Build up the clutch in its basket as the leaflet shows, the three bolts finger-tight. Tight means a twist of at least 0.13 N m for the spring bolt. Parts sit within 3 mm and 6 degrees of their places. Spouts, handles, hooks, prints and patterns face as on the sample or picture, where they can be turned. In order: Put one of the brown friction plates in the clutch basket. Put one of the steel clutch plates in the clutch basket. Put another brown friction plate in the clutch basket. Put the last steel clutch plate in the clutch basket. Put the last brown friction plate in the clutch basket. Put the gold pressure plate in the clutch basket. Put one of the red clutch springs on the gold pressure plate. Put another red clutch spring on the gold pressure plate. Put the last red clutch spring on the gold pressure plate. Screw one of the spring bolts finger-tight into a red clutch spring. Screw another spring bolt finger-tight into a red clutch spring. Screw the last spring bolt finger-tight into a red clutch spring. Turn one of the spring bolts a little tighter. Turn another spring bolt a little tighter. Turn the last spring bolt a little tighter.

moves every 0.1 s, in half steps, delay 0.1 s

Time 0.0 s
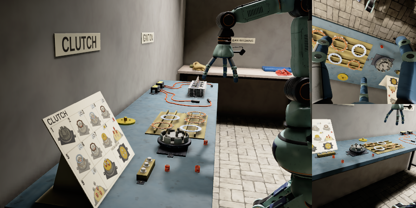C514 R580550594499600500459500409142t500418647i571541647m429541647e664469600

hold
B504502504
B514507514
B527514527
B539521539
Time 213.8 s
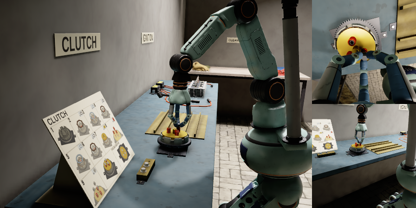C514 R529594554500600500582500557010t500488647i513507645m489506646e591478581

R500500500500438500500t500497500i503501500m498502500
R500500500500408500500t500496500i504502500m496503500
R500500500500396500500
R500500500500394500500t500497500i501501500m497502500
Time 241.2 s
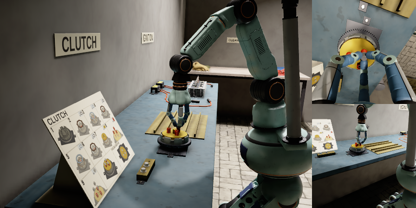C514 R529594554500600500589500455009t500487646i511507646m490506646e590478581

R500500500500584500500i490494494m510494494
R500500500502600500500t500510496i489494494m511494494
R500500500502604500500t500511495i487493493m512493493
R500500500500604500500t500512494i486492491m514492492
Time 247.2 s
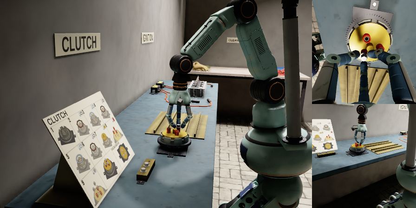C514 R529594554500600500408500539022t500481646i517509646m483510646e590478581

R500500500500396500500i500500501
R500500500500394500500
R500500500500396500500
R500500500500396498500
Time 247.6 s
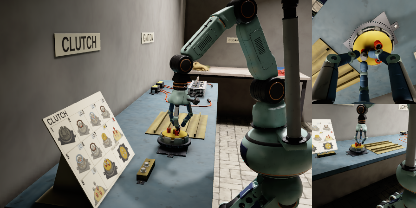C514 R529594554500600500408500461022t500481646i517510647m483510646e591478581

R500500500500394498500
R500500500498394500500
R500500500498392500500
R500500500500394500500
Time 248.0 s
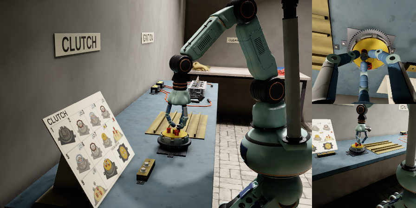C514 R529594554500600500454500411022t500481646i517509647m483510646e590478581

R500500500500394500500
R500500500500394500500
R500500500500396500500
R500500500498394500500
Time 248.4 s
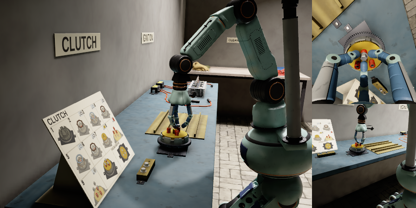C514 R529594554501600500531500405022t500481646i517509647m483510646e590478580

R500500500498402500500
R500500500500418500500
R500500500500452500500
R500500500500482500500
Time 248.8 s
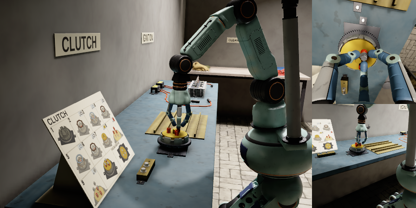C514 R529594554501600500586500449022t500481646i517509647m483510646e590478580

hold
hold
Rt500504500i495498499m504498500
Ri495498499
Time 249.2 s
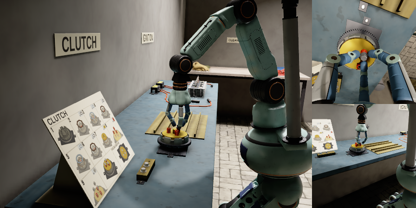C514 R529594554501600500590500456022t500481646i517509647m483510646e590478580

Rt500504500i495498500
Rt500504500i496498500m504498500
Rt500504500i497498500m504498500
Rt500499500i500499500m504498500
Rt500503499i496497498m503498498
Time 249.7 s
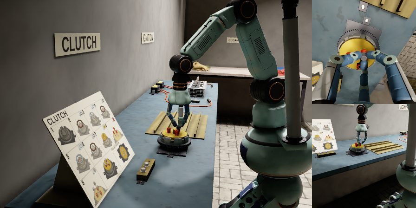C514 R529594554500600500590500456012t500486647i512507647m488507647e590478580

Rt500508496i490494494m509494494
Rt500513493i484491490m514491490
Rt500513493i483491490m515491490
R500500500500506500500m514492491
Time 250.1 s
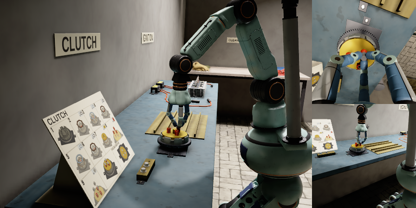C514 R529594554501600500590500456009t500487646i511506646m489506646e590478580

R500500500500532500500i485491491
R500500500500560500500
R500500500500584500500
R500500500502598500500
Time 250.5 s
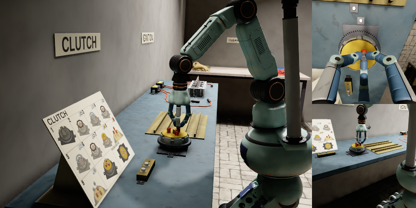C514 R529594554501600500565499424009t500487646i510506646m489506646e590478581

R500500500502604500500
R498500500500602500500
R500500500500598500500
R500500500502584500500
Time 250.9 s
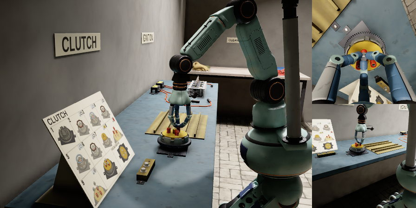C514 R529594554501600499503499400009t500487646i510506646m489506645e590478581

R500500500502550500500
hold
hold
R500500500500500500500
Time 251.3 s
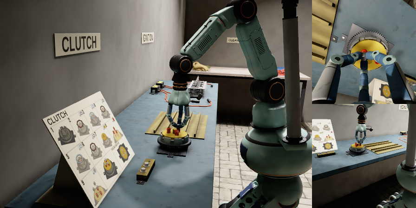C514 R529594554500600500473500404009t500487646i511506646m489506646e590478580

R500500500500506500500
R500500500500530500500
R500500500500560500500
R500500500500586500500
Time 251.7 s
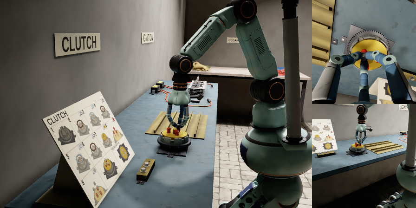C514 R529594554500600500451500413009t500487646i511506646m490506645e590478581

R500500500502600500500
R500500500502604500500
R500500500500604500500
R500500500500598500500i484493491m512490492
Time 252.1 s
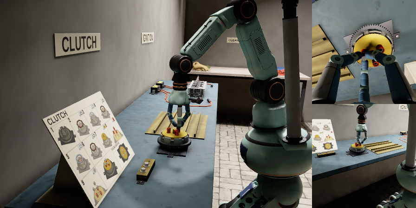C514 R529594554500600500407500462009t500487646i512505646m490508645e590478580

R500500500502582500500t500510495i486496493m509489494
R500500500500550500500t500509495i487499494m507488494
R500500500500516500500t500510495i485499493m508486493
Rt500509496i487501495m506486494
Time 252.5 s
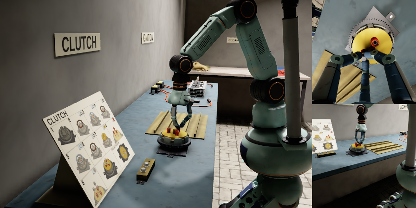C514 R529594554500600500401500510009t500487646i511504646m491510646e590478580

R500500500500500500500i489498495
R501500502500506500500t500511494i487496493m509485492
R502500500500532500500t500513493i487494492m511485491
R500502500500560500500i486493492m513490492
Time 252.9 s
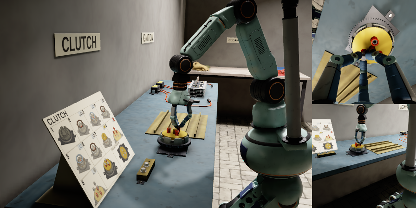C514 R529594554500600500401500515009t500487646i510507646m488504646e590478581

R500502500500584500500
R500502500500600500500
R500502500502606500500
R500502500502604500500t500512494i484496492
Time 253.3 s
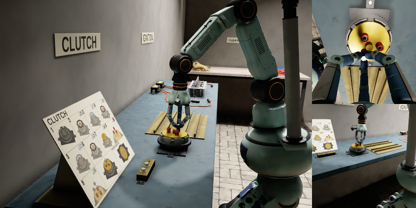C514 R529594554500600500431500572008t500487646i511504646m490506646e590478581

R500502500500598500500i483497492m511487492
R498502500500586500500
R498502500500552500500
Ri482500492m510483491
